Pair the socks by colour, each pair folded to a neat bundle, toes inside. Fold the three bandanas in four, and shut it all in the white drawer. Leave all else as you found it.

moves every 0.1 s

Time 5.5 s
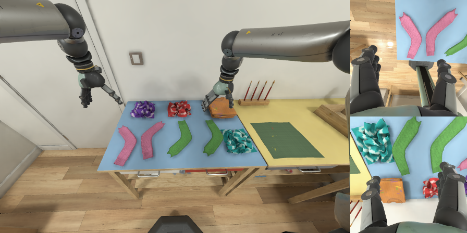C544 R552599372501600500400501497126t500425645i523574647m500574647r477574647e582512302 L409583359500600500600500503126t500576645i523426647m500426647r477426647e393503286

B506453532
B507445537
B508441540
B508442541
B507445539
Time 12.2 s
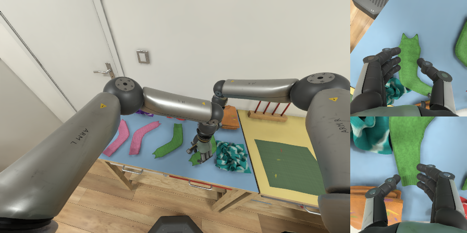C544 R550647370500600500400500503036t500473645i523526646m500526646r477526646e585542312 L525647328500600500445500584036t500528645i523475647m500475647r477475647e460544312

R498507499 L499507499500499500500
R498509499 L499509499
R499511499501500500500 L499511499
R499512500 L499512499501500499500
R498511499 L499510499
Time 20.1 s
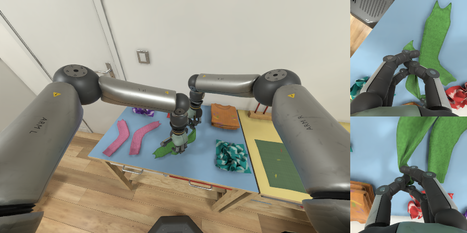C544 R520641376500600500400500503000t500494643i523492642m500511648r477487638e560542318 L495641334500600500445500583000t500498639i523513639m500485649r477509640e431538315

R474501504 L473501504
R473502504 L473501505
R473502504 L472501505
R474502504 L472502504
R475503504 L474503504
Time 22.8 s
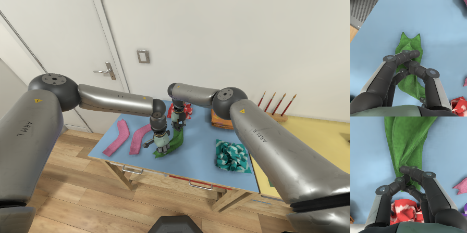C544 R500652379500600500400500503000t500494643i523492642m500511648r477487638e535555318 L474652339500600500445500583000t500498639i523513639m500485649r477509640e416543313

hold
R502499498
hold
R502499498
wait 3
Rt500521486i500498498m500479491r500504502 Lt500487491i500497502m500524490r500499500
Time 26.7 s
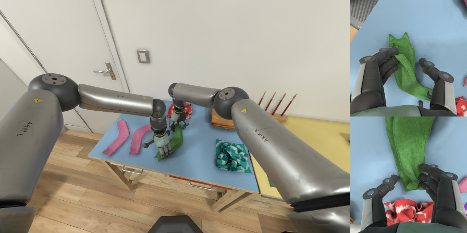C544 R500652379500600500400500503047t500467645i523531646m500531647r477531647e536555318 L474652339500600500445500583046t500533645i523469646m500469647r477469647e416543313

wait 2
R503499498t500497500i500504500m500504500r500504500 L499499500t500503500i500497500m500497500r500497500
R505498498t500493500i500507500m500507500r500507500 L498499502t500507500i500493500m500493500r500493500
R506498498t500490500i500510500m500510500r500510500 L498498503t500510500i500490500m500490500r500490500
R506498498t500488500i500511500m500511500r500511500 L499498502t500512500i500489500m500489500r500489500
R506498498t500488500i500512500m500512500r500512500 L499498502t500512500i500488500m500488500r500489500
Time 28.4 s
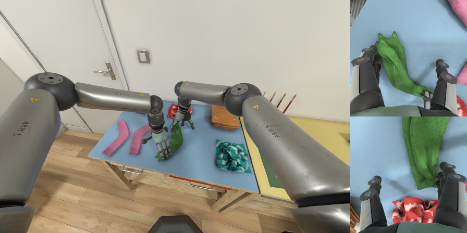C544 R507651379500600500400500503126t500426645i523574647m500574647r477574647e544552319 L471651344500600500445500583126t500575646i523426647m500426647r477426647e415542313

R506498498 L498498502t500501499
R506498499 L498498502
R505498499 L499498502
R505498498 L498498503
R505498498 L498498502
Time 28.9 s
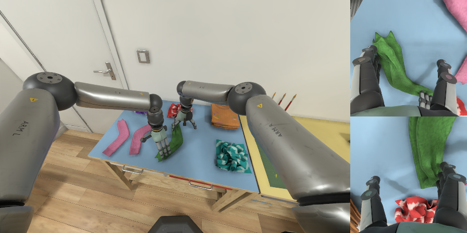C544 R510651379500600500400500503126t500424645i523574647m500574647r477574647e547551319 L470650345500600500445500583126t500575645i523426647m500426647r477426647e414542313

R505498498e499498499 L498499502
R505498498 L498499502
R505498498 L498498502
R505498498 L498498502
R505498498 L499498503
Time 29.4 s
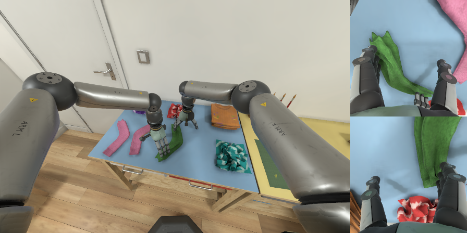C544 R512650379500600500400500503126t500424645i523574647m500574647r477574647e550550319 L469650347500600500445500583126t500575645i523426647m500426647r477426647e414542313

R505498498 L498498503
R505498498 L498498502
R505498499 L498498502
R505498499 L498498502
R505498498 L498498502
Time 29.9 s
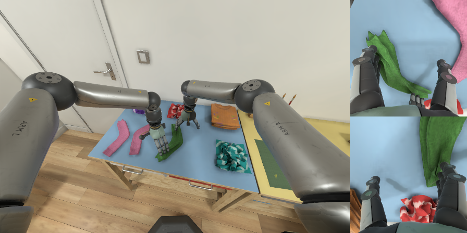C544 R515650379500600500400500503126t500424645i523574647m500574647r477574647e552549319 L468650349500600500445500583126t500575645i523426647m500426647r477426647e414541313

R505498498 L498498502
R505498499 L498498502
hold
R501499498
hold
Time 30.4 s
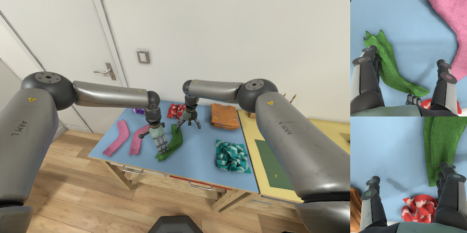C544 R516650379500600500400500503126t500424645i523574647m500574647r477574647e554549319 L467649350500600500445500583126t500575645i523426647m500426647r477426647e414541313

hold
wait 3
R500499499
hold
hold
R502489497 L498489499
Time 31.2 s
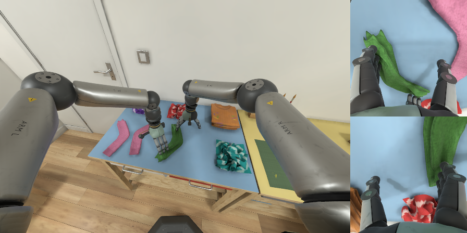C544 R516649379500600500400500503126t500424645i523574647m500574647r477574647e553549319 L467649350499600500445500583126t500575645i523426647m500426647r477426647e414541313

R504478495 L495478499501500499500
R506473494501498499500 L492474499501496499500
R507475493500496499500 L490476498500492500500
R508479494500495500500 L489479498500488500500
R508483495500494500500 L490483498500485500500
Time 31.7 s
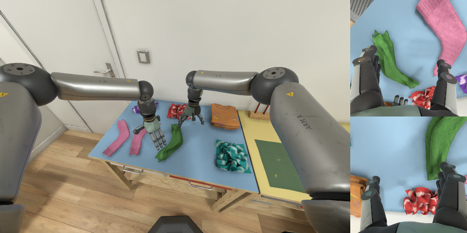C544 R520637376500600501400500497126t500424645i523574647m500574647r477574647e560541318 L462637350501600501433500575126t500575645i523426647m500426647r477426647e407535310

R508486495500493500500 L489486498500484500500
R509487495500493500500 L488487497499484500500
R509488495500493500500 L488488496499484501500
R509489495499493500500 L488489497500483500500e492494495
R509491495499493500500 L488491496500484500500e491496495
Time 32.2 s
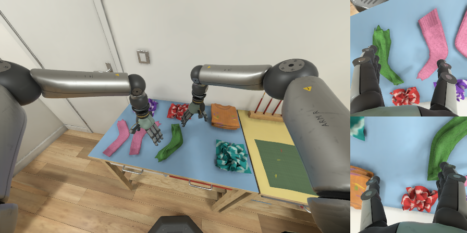C544 R524630374500600500401500483126t500424645i523574647m500574647r477574647e565535316 L455630349501600500413500550126t500576645i523426647m500426647r477426647e401533306

R509493495500493500500 L487493495500484500500e490499495
R509495496500493500500e504493497 L487495495500484500500e491497495
R509496497500493500500 L487496495500485500500e493493494
R508497497500494500500 L489497495500487500500e495495496
R506499497500497500500 L492499496500491500500
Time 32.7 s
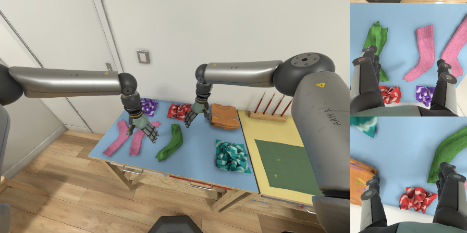C544 R529629373500600500404500471126t500424645i523574647m500574647r477574647e569532315 L449629347501600500403500524126t500576645i523426647m500426647r477426647e395530303

L496499497500495500500
R501499498500499500500
hold
hold
hold
Li500496498r500495498
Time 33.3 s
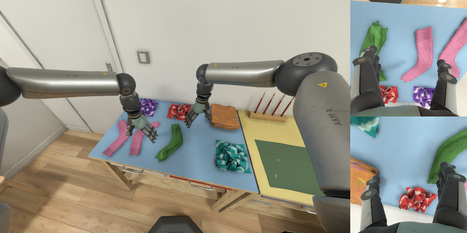C544 R529628373500600500405500470126t500424645i523574647m500574647r477574647e570531314 L448629346501600500402501522126t500576645i523426647m500426647r477426647e394530302

Li500487493r500487494
Li500481489r500482490
Li500482489r500479486
Li500484489r500483488
Li500489492r500489491
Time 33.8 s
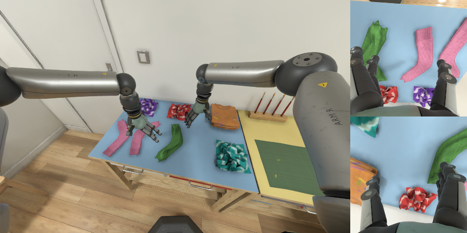C544 R529628373500600500405500470126t500424645i523574647m500574647r477574647e570531314 L448629346501600500402501522126t500576645i523402633m500426647r477401632e394530302

hold
Lr500498498
hold
Ri500505498r500505498
Ri500513494r500514493
Ri500522488r500519490
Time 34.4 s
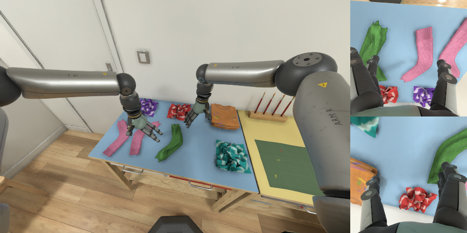C544 R529628373500600500405500470126t500424645i523579645m500574647r477579645e570531314 L448629346501600500402501522126t500575645i523397629m500426647r477397629e394530302

Ri500516491
Ri500513491r500516488
Ri500510492r500511491
Rr500508493
hold
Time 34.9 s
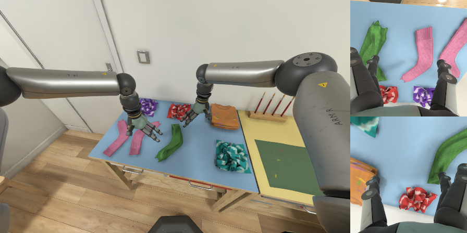C544 R529628373500600500405500470126t500424645i523601631m500574647r477601630e570531314 L448629346501600500402501522126t500575645i523398629m500426647r477397629e394530302

Rt500502500m500498500 L500499500t500498500m500502500
R498499496t500506500m500495500 L497499501t500494500m500505500
R494499492500498500500t500509500m500492500 L494498503t500491500m500508499
R490499488500497500500t500510500m500491500 L490497505t500490500m500509499
R488500485500496500500t500510500m500490500 L488497507t500490500m500510500
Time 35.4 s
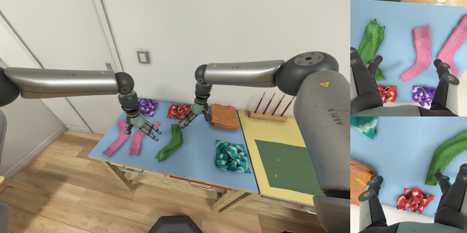C544 R527628370500600500405500467115t500433645i523602629m500565647r477602629e570531314 L445628348501600500402501522114t500567645i523398629m500435647r477397629e393530301

R487500483500496500500t500509500m500490500 L487497507t500491500m500510500
R486500483500496500500t500507499m500490499 L487497508t500493500m500511500
R487501484500495500500t500506499m500490499 L488497508t500494500m500511500
R487501484500495500500t500506500m500490500 L488496508t500494500m500511500
R486501485500496500500t500507500m500489500 L489496507t500493499m500511500
